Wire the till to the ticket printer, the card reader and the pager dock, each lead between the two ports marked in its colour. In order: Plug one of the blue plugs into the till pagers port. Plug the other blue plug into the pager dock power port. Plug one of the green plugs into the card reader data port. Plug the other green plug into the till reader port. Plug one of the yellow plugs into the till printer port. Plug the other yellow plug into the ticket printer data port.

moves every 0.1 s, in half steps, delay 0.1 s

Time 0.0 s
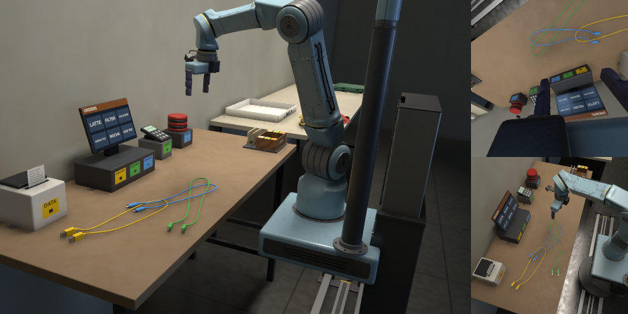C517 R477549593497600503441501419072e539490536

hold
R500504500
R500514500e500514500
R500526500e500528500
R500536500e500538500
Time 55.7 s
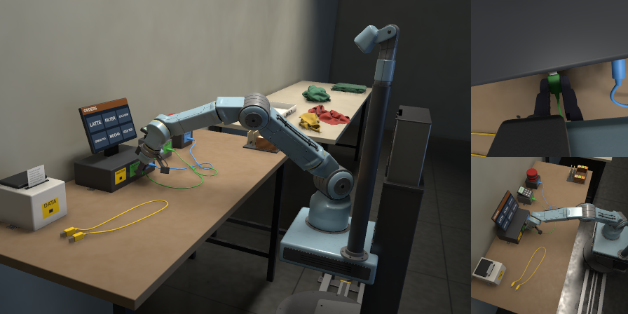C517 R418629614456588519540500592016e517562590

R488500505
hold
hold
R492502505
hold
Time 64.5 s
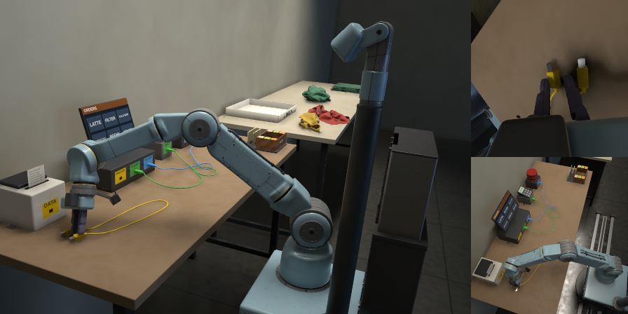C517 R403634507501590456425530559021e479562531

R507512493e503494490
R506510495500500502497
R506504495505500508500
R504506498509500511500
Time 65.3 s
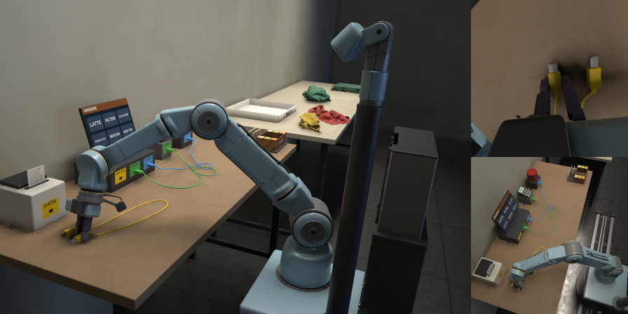C517 R404637505483594470421506561018e486554525

R500508500507500509500
hold
R500504500
R500504500500500500491
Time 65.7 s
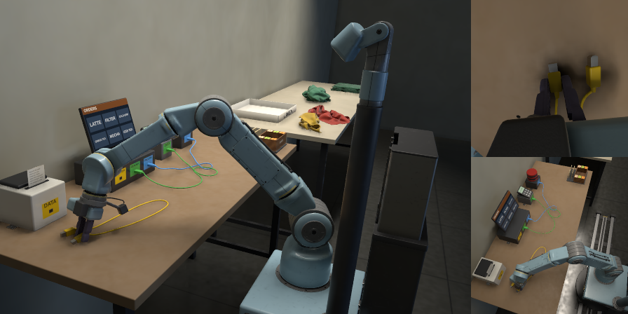C517 R404637505479594473421500562018e487552524

R500504500500500500491
R500504500500500498491
R502504500500500498492
R502504500500500498492
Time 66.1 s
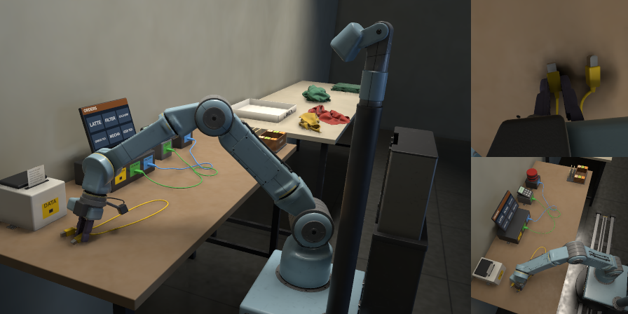C517 R404638505478594473421500562016e487552524

R502504500500500498492
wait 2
R500498500
R500490502500502498500
R504474516498508500500
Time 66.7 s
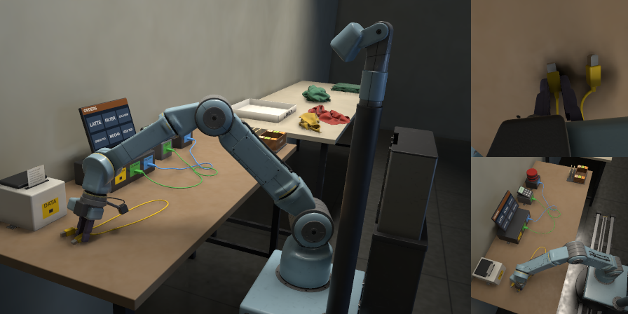C517 R404637506479594473422500562016e488552524

R509462531498514502500
R514454555496526502500
R518452573496534502500
R524456590496540504500
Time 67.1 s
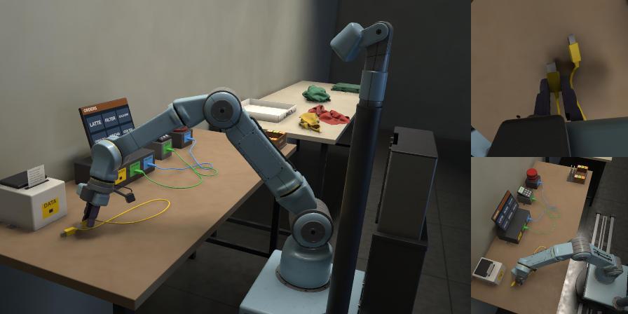C517 R407627517472593475434500576016e495545527

R526464598497546506500
R529476606497548506500
R529488607497546506500
R530498609497546506500
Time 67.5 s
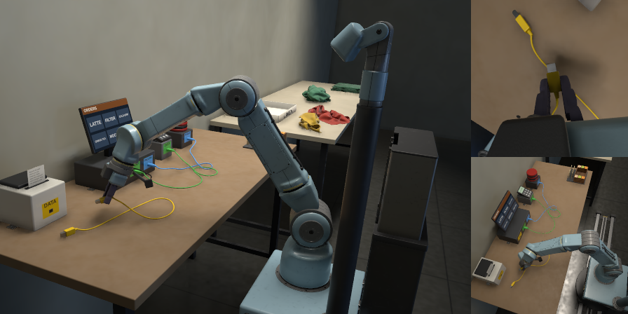C517 R414622539460591485464500593016e505539532

R532504613499548508500e524488514
R530510611499548508500
R530514609501548506500
R530520609501546506500
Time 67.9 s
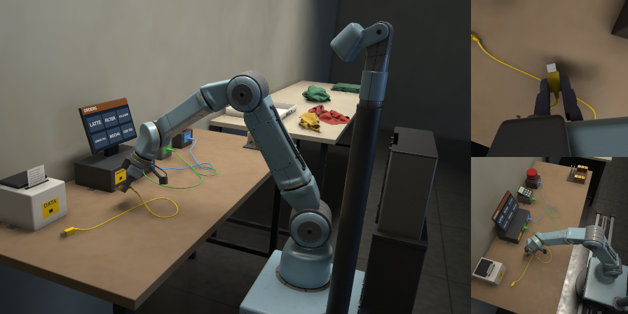C517 R421623564452588500501501600016e509537536

R525526602501544508500
R514530593503540506500
R502528578502534504500
R490524559502524504500
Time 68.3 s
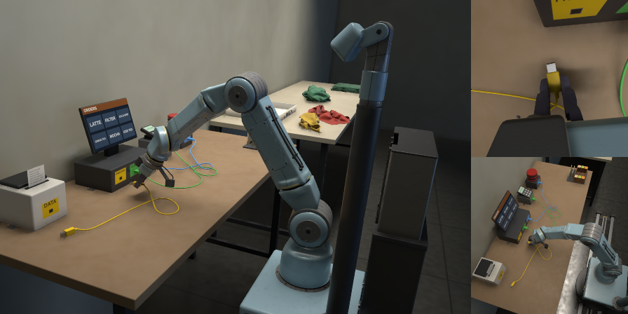C517 R424629584451586515530500595016e506540540

R487520546500518504500
R487514528500510502500
R490508515502506500500
hold
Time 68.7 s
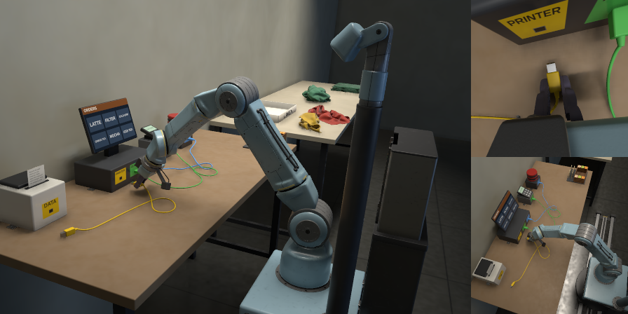C517 R422632592451585521539500592016e501543542

hold
hold
hold
R494498501
R488496501
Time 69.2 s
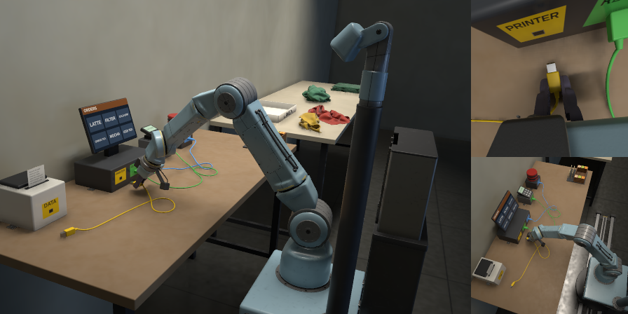C517 R421632592451585521540500592016e501543542

R480492502500500502500
R474488503
R474490503
R476494505
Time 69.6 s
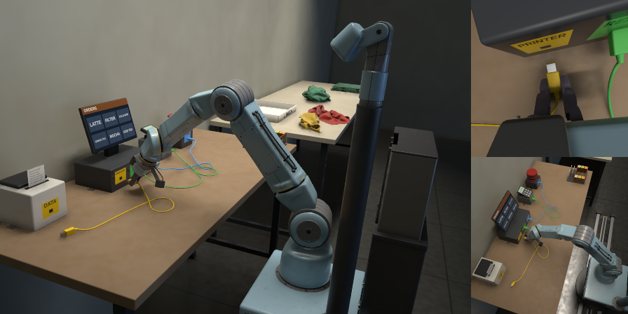C517 R416630592450584521540500592016e498545541

R481496506
R483498506
R485500508
R487502507
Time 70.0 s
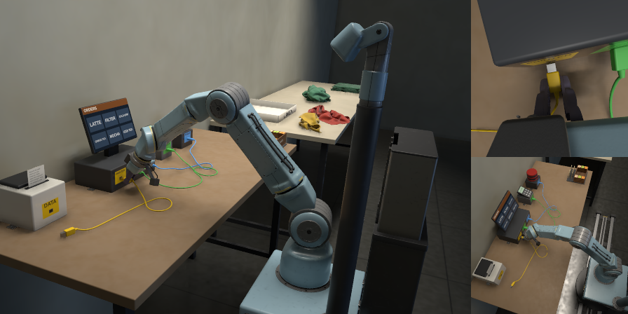C517 R412630594450584521540500592016e495548541

R488500505
R488500503
R490500503
hold
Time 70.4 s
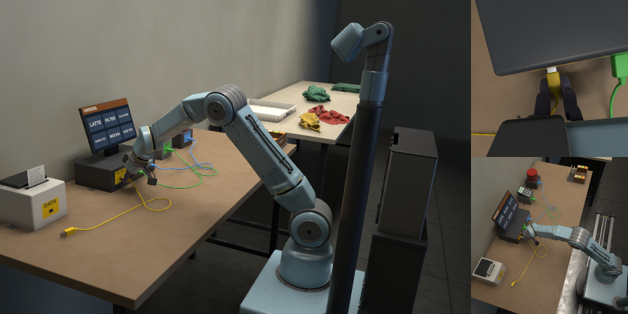C517 R411630594451584521540500592016e494549542

hold
R488500505
R483500508
R477500510
R473502511
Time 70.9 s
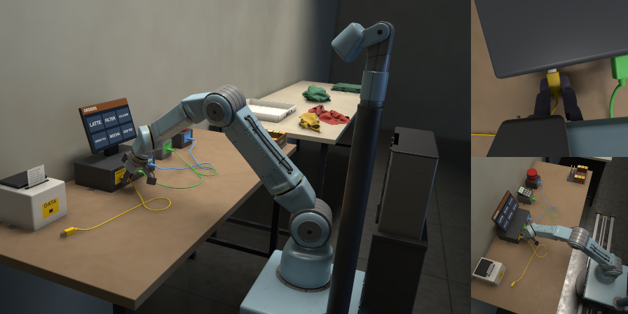C517 R410630595452585521540501592016e493550542

R477502510
hold
hold
R490500505
R498500500502498504512
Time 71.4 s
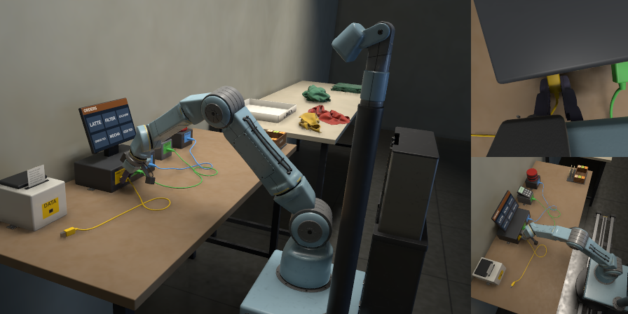C517 R409630595452585521540501592016e493550542

R500500500
hold
hold
hold
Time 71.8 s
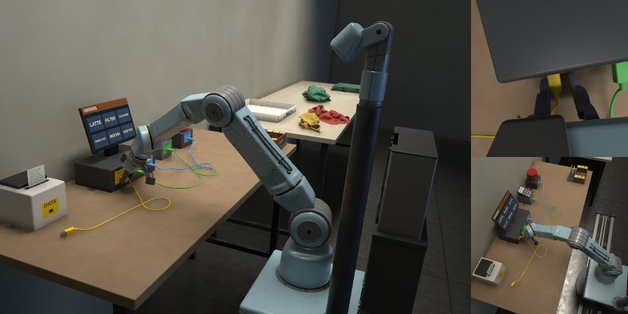C517 R409630595451584521539500592028e493549542

hold
hold
R504496500
R508488495
R512480483502494500500
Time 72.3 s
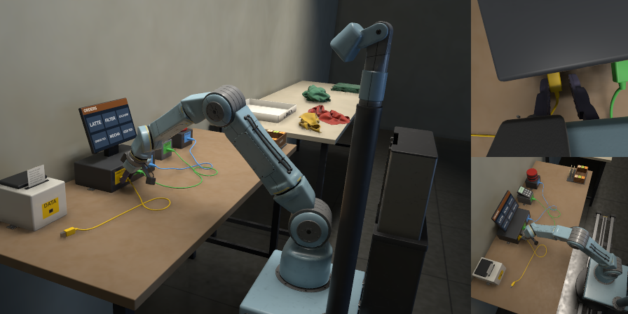C517 R410629595450584521539500592028e494549542

R512474465502486498493
R510470441504476498500
R506472419508466495500e529474469
R500478401509456493500e525478467
